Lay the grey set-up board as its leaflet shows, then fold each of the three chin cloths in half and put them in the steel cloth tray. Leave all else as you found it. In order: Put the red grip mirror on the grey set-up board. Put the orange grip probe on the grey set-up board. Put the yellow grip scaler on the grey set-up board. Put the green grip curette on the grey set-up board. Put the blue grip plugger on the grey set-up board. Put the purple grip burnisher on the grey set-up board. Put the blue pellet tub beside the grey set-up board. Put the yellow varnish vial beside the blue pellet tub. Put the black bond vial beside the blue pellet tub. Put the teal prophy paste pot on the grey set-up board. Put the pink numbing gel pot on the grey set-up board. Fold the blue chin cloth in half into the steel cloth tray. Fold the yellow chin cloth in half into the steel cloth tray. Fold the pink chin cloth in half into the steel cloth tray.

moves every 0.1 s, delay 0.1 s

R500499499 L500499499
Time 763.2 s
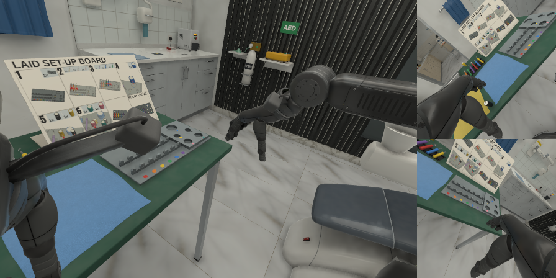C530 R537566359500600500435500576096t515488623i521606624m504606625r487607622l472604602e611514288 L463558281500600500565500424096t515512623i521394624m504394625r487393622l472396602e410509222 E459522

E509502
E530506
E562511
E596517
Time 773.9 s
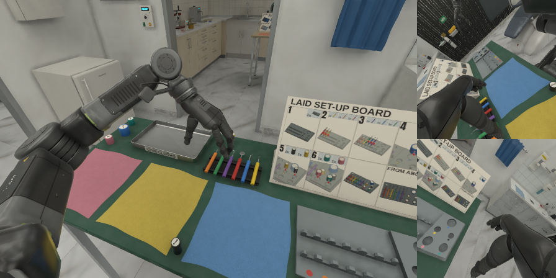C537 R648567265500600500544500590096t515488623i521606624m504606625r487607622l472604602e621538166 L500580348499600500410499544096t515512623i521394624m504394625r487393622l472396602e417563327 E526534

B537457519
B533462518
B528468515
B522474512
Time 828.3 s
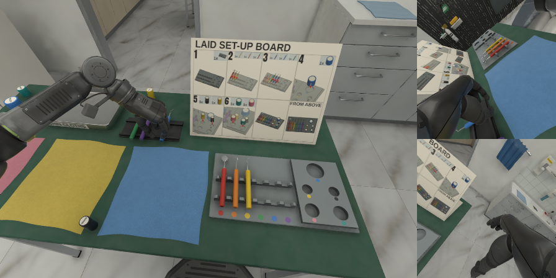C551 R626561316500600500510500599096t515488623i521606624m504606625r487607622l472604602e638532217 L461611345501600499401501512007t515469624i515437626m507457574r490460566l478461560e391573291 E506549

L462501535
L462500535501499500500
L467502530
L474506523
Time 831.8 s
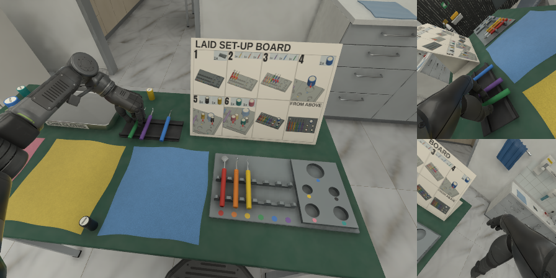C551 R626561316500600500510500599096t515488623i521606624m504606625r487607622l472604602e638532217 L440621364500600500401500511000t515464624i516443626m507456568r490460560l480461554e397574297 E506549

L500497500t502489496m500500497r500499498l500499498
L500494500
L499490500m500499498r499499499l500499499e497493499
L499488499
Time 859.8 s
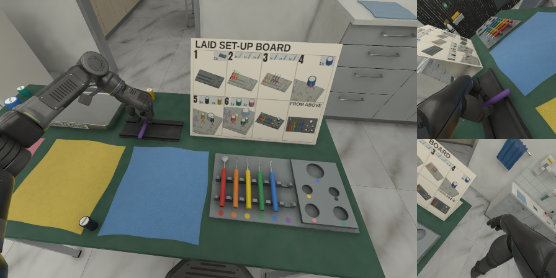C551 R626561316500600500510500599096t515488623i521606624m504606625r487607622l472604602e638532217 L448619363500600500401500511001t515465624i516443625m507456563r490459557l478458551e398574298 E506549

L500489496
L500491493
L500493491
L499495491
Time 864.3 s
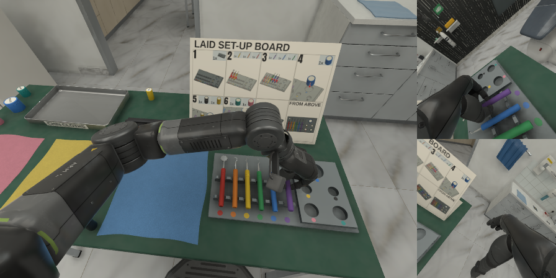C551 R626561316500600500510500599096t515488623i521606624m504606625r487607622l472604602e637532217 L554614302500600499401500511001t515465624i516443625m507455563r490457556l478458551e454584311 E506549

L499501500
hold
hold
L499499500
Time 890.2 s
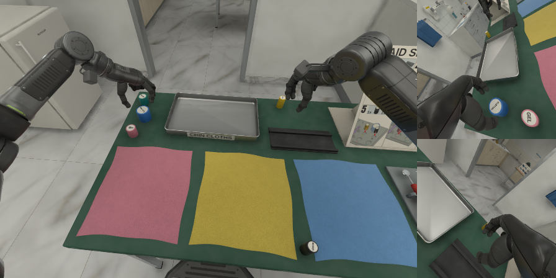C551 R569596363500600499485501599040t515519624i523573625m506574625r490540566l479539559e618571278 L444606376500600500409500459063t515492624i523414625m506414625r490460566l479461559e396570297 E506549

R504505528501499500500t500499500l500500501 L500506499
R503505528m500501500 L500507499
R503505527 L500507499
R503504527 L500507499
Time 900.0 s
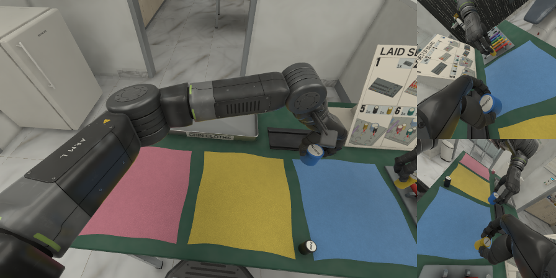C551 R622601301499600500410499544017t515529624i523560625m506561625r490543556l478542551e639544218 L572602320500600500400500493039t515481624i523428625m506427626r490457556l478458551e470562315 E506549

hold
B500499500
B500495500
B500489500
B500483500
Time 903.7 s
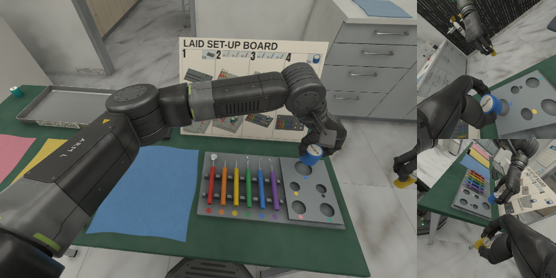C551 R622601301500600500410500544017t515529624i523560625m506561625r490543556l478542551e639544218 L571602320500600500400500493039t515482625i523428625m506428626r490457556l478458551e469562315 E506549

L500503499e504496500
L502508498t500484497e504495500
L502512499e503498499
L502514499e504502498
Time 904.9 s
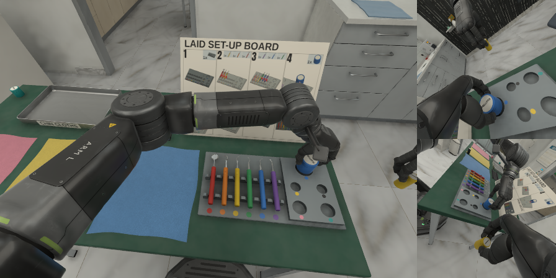C551 R622602301500600500410500544017t515529624i523560625m506561625r490543556l478542551e639544218 L573612320500600500400500493039t515482624i523428625m506428626r490457556l478458551e470565314 E506549

hold
hold
Rt500514496 L498499500
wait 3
L498499499
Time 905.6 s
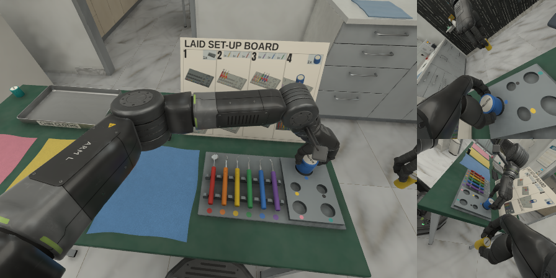C551 R622602301500600500410500544017t515529624i523560625m506561625r490543556l478542551e639544218 L573612320500600500400500493039t515482624i523428625m506428626r490457556l478458551e470565314 E506549

L498500498
L498502498
L499504498
L499505499t502485498i499507499
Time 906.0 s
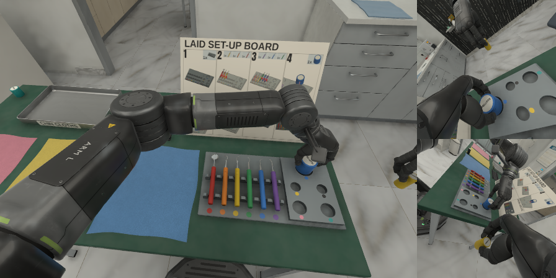C551 R622602301500600500410500544017t515529624i523560625m506561625r490543556l478542551e639544218 L573613320500600500400500493039t515482624i523428625m506428626r490457556l478458551e470565314 E506549

L499507499
L499508500
L498507501
L497505502
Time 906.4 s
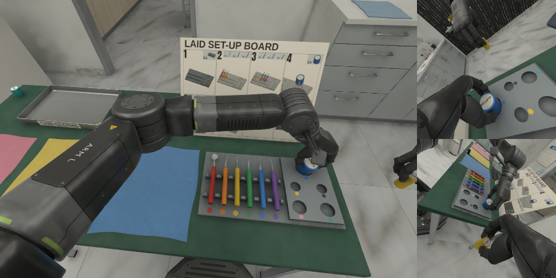C551 R622602301500600500410500544017t515529624i523560625m506561625r490543556l478542551e639544218 L573615319500600500400500493039t517481625i524427626m506428625r490457556l478458551e470566314 E506549

L497504502t498486497i499509498
L497504502
hold
hold
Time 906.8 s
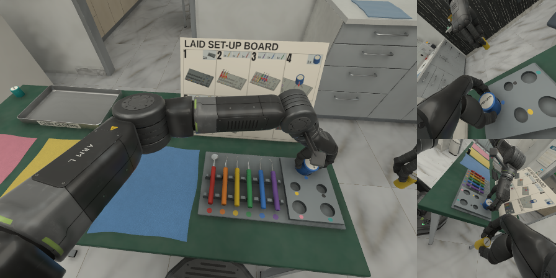C551 R622602301500600500410500544017t515529624i523560625m506561625r490543556l478542551e639544218 L573615319500600500400501493039t517481624i524427626m506427625r490457556l478458551e470567314 E506549

L497502502
Rt502514496 L497500502
L497497502
L497495502
L497494501498500498500
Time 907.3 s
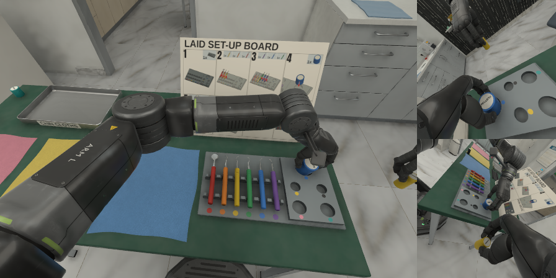C551 R622602301500600500410500544017t515529624i523560625m506561625r490543556l478542551e639544218 L573615319500600500400500493039t516481624i524427625m506427625r490457556l478458551e470566314 E506549

L497494501496500497500
L497495501495500496500e496501501
L498497501495500495500e495500502
L498498501494500495500
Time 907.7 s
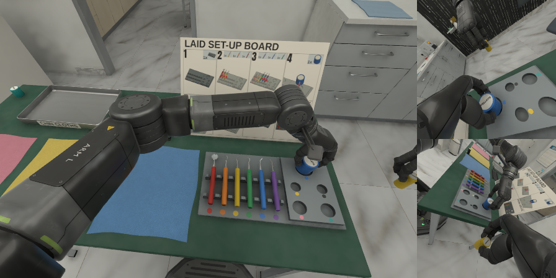C551 R622601301500600500410500544017t515529624i523560625m506561625r490543556l478542551e639544218 L573613319504600496400504493039t515482624i524428625m506427626r490457556l478458551e468567314 E506549

L498498501493500495500e494504500
L498497501493500494500
L497498501494500494500
L497499501495500495500e496505500
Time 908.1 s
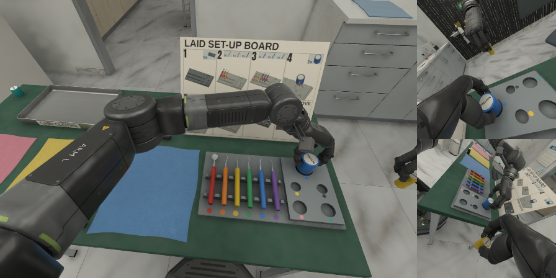C551 R622601301500600500410500544017t515529624i523560625m506561625r490543556l478542551e639544218 L572612320511598487401510492039t515482624i524428625m506427626r490457556l478458551e465568315 E506549

L498498501496500496500
L498498500497500498500e499497501
L499499499498500499500e500496501
L499499499499500499500e501496501
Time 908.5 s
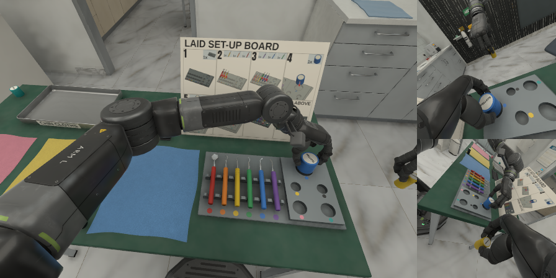C551 R622601301500600500410500544017t515529624i523560625m506561625r490543556l478542551e639544218 L572612320517597480402515491039t515482624i524428625m506427626r490457556l478458551e463570315 E506549

hold
hold
hold
L499499500501500500500
L499499499502500501500
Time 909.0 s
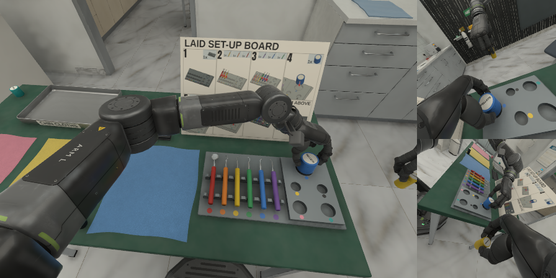C551 R622601301500600500410500544017t515529624i523560625m506561625r490543556l478542551e639544218 L572612320517596479402516491039t515482624i524428625m506427626r490457556l478458551e463569315 E506549

L500499498503500502500
L500499498504500502500
L500499498504500502500
L500499499503500502500
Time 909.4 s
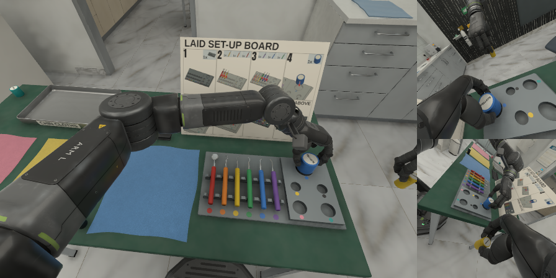C551 R622601301500600500410500544017t515529624i523560625m506561625r490543556l478542551e639544218 L572612320515598484401514492039t515482624i524428625m506427626r490457556l478458551e464567315 E506549

L499499499502500502500
L499499499502500501500
hold
hold
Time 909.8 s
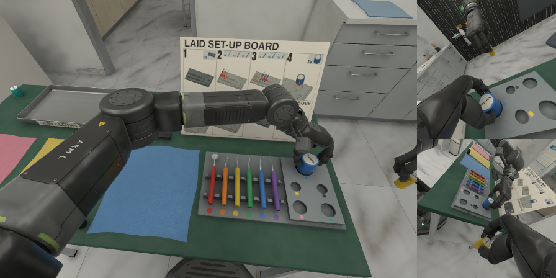C551 R622601301500600500410500544017t515529624i523560625m506561625r490543556l478542551e639544218 L572612319513598487401512492039t515482624i524428625m506427626r490457556l478458551e464565316 E506549

Lt502485497
hold
hold
hold
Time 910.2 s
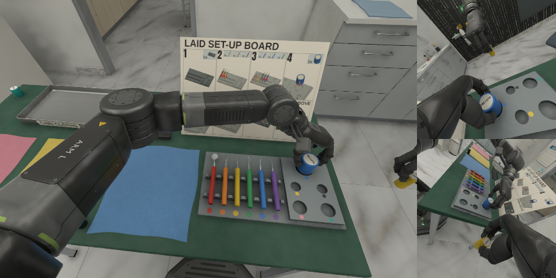C551 R622601301500600500410500544017t515529624i523560625m506561625r490543556l478542551e639544218 L572612319513598487401512492039t516482624i524428625m506428626r490457556l478458551e465565316 E506549

L499500499
L499501499
L499502499
L499502500
L499502500
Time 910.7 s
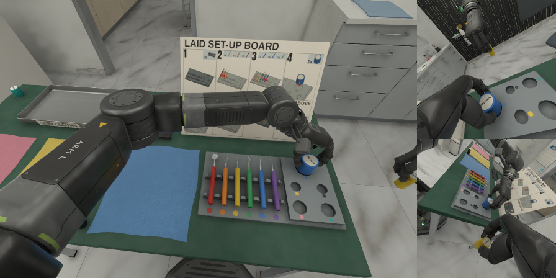C551 R622601301500600500410500544017t515529624i523560625m506561625r490543556l478542551e639544218 L573613319513598487401512492039t516482624i524428625m506428626r490457556l478458551e465566315 E506549

hold
L499501499
hold
L499501499
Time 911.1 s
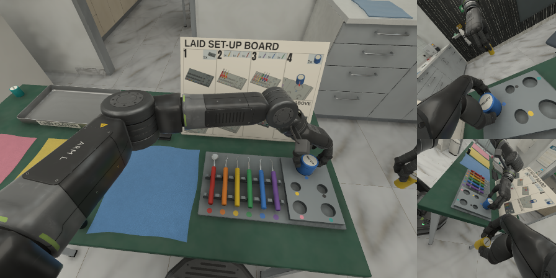C551 R622601301500600500410500544017t515529624i523560625m506561625r490543556l478542551e639544218 L573614319513598487401512492039t516482624i524428625m506428626r490457556l478458551e465566315 E506549

hold
Lt500485498
hold
hold
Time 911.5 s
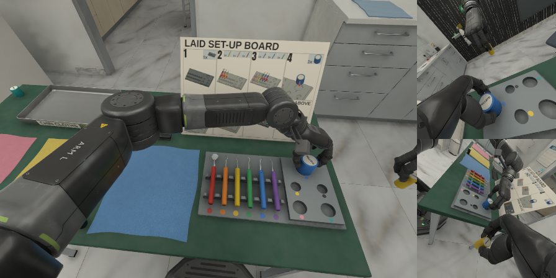C551 R622601301500600500410500544017t515529624i523560625m506561625r490543556l478542551e639544218 L573614319513598487401512492039t515482624i524428625m506428626r490457556l478458551e465566315 E506549

L499501499
L499502499
L499503499
L499504499
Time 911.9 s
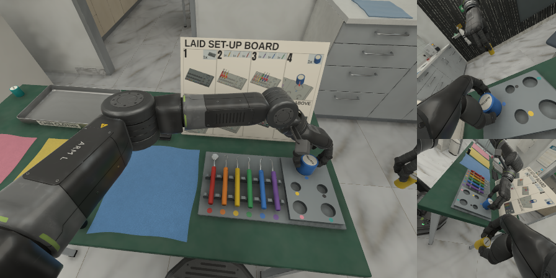C551 R622601301500600500410500544017t515529624i523560625m506561625r490543556l478542551e639544218 L573614319513598487401512492039t515482624i524428625m506428626r490457556l478458551e465566315 E506549

L499506498
L499507498
L499507498
L499506497
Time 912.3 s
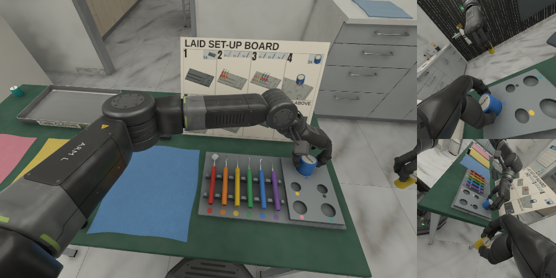C551 R622601301500600500410500544017t515529624i523560625m506561625r490543556l478542551e639544218 L573615320513598487401512492039t514482624i524428625m506427626r490457556l478458551e465567315 E506549

L499505496
Lt505485498m501510497
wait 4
L499502497
L499501497
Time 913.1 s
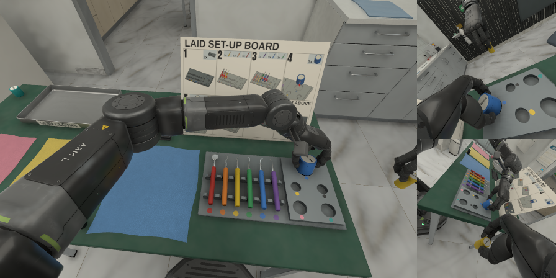C551 R622601301500600500410500544017t515529624i523560625m506561625r490543556l478542551e639544218 L573616320513598487401512492039t513482624i524429625m506427626r490457556l478458551e465567315 E506549

L499500497
L499499498t505485498m500509497
L499499498
L499499498
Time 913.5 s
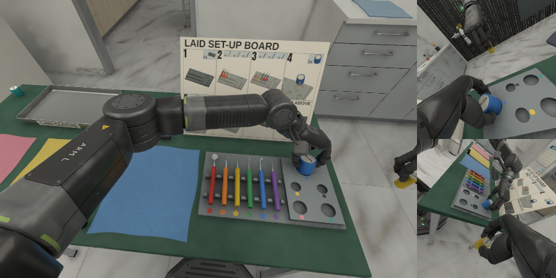C551 R622601301500600500410500544017t515529624i523560625m506561625r490543556l478542551e639544218 L573616320513598487401512492039t514482624i524429625m507427626r490457556l478458551e465567315 E506549

L499499498
L499499499
hold
hold
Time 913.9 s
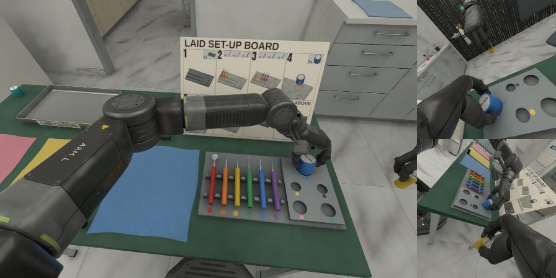C551 R622601301500600500410500544017t515529624i523560625m506561625r490543556l478542551e639544218 L573615320513598487401512492039t516482625i524429625m507428625r490457556l478458551e465567315 E506549

hold
L499499498501500500500
hold
L499498498503500501500
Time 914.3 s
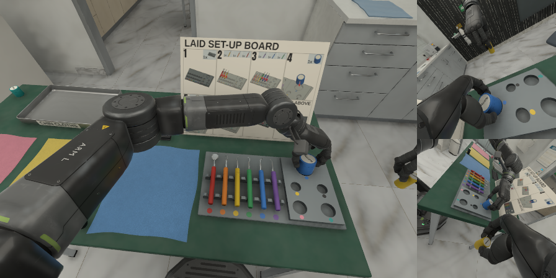C551 R622601301500600500410500544017t515529624i523560625m506561625r490543556l478542551e639544218 L573615320513598488401512492039t517482625i524429625m507428625r490457556l478458551e465567315 E506549

L499497499505500501500
L499497498505501501500t501484497
L499497499504500501500
L499498499503500500500
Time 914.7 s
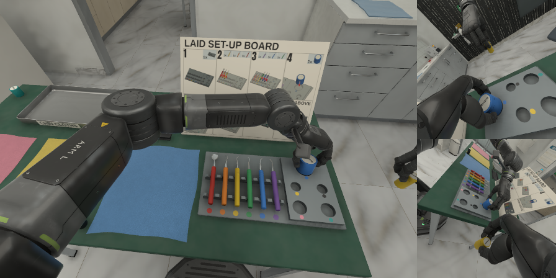C551 R622601301500600500410500544017t515529624i523560625m506561625r490543556l478542551e639544218 L573615320511599493401511493039t517482625i524429625m507428625r490457556l478458551e465565315 E506549

L499498500502500500500
hold
hold
hold
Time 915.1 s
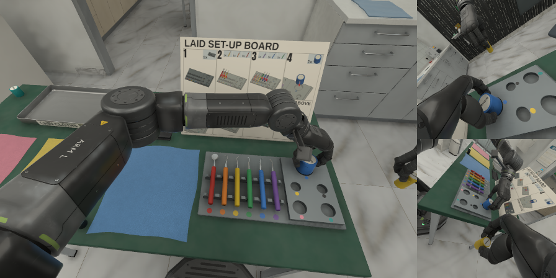C551 R622601301500600500410500544017t515529624i523560625m506561625r490543556l478542551e639544218 L573615320511599496401510494039t517482625i524429625m507428625r490457556l478458551e465564316 E506549

Lt499484497m500507498
L499499499501500500500
L499499499502500500500
L499499498503500500500
L499499498503500500500
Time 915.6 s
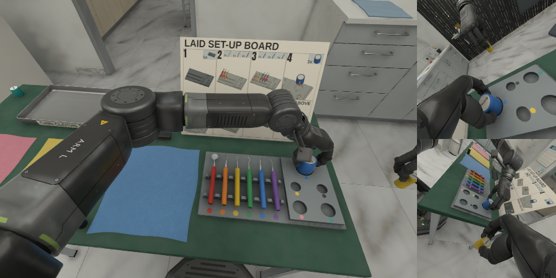C551 R622601301500600500410500544017t515529624i523560625m506561625r490543556l478542551e639544218 L573615320511599497401510494039t516482625i524429625m506428625r490457556l478458551e465564316 E506549

L499499498503500500500
L499500498503500500500e502495500
L499500498504500500500
hold
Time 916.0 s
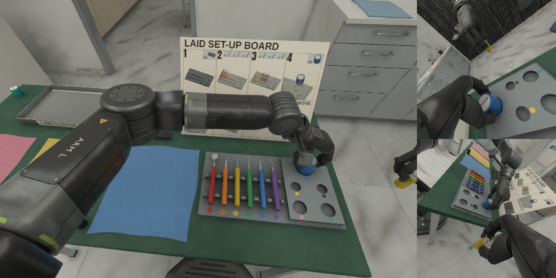C551 R622601301500600500410500544017t515529624i523560625m506561625r490543556l478542551e639544218 L573615320510599501401510494039t516482625i524429625m506428625r490457556l478458551e465563316 E506549

L499499498502500500500e501505499
L499499499502500499500e501509499
Le501508499
hold
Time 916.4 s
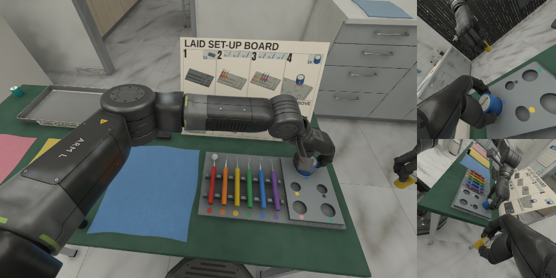C551 R622601301500600500410500544017t515529624i523560625m506561625r490543556l478542551e639544218 L573615320511599505401511495039t516482625i524429625m506428625r490457556l478458551e465564316 E506549

hold
hold
hold
L499500499501500500500
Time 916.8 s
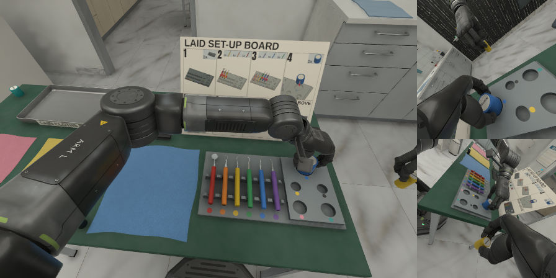C551 R622601301500600500410500544017t515529624i523560625m506561625r490543556l478542551e639544218 L573615320511599505401511495039t516482625i524429625m506428625r490457556l478458551e465564316 E506549

L499501499502500501500
L499502498502500501500
L499502498503500500500
L499502498503500500500
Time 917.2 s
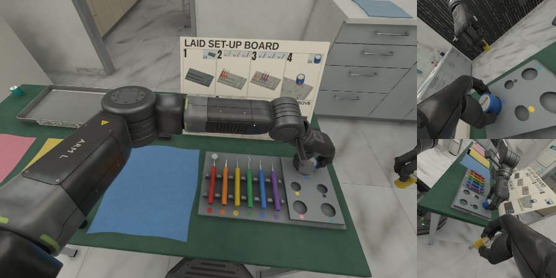C551 R622601301500600500410500544017t515529624i523560625m506561625r490543556l478542551e639544218 L573616319510599508401510495039t516482625i524429625m506428625r490457556l478458551e465564316 E506549

L499501499
L499501499502500500500
hold
hold
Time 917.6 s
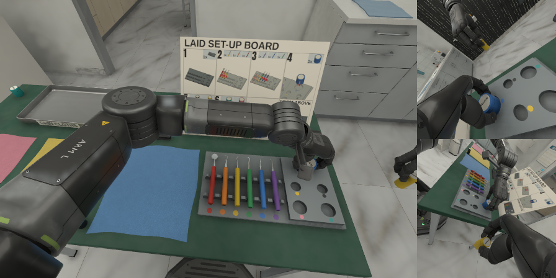C551 R622601301500600500410500544017t515529624i523560625m506561625r490543556l478542551e639544218 L573617319510599511401511495039t516482625i524429625m506428625r490457556l478458551e466564315 E506549

hold
L499500499t500492499i499503499m500504499
Lt501500500i500501500m500501500
Lt500501500i500499500m500499500
Lt500501500i500498500m500498500
Lt500502500i500498500m500498500
Lt500502500i500497500m500497500
Lt500507500i500491500m500492500r500502503l500501502
Lt500505500m500492500r500503504l501503503
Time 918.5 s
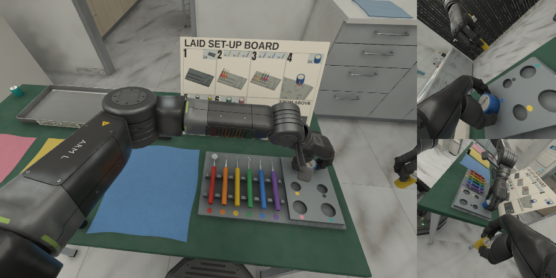C551 R622601301500600500410500544017t515529624i523560625m506561625r490543556l478542551e639544218 L573617319510599511401511495046t516485625i524426625m506424625r490457556l478458551e466565315 E506549

Li500494500r500502506l501502505
Ll500501503
Ll500500502
Lt499500500r500500502l500500502
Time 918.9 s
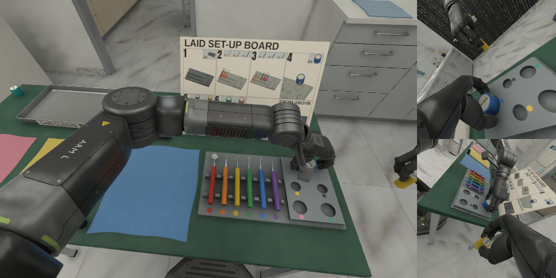C551 R622601301500600500410500544017t515529624i523560625m506561625r490543556l478542551e639544218 L573617319510599511401511495058t515490625i524417625m506417625r490460562l479461556e466565315 E506549

Lr500500502
Lt499500499r500500502l501500502
Lr500500502
hold
Lr500500501l500500501
R498499500 L498495500t500500501
R495499500 L498489500
